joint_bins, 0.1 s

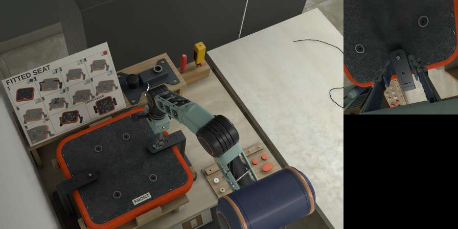R joints -27 31 -19 97 14 53 95, 526 123 296, 0 4 -100, 100 -5 0, 46. Torso joints 410. Base. Camera -265 526 1865, 46 -27 -84, -47 -88 3

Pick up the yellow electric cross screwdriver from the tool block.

139 128 128 126 138 129 123 133 128 128 128 128
